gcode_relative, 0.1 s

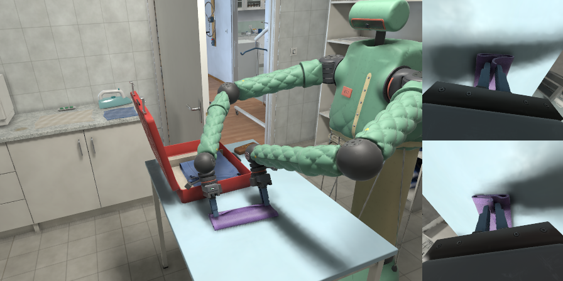R 870 65 32, 0 47 -88, -8 -88 -47, 13. L 648 84 33, 0 46 -89, 8 88 46, 13. Base. Camera 1218 1010 808, -31 -86 -41, -93 36 -4

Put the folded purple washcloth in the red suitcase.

T1 G91 G1 X-0.7 Y-3.9 Z0.3 A-2.3 B0.0 C0.0 S12.9
T2 G91 G1 X0.3 Y-3.3 Z0.2 A-2.4 B0.5 C0.0 S12.9
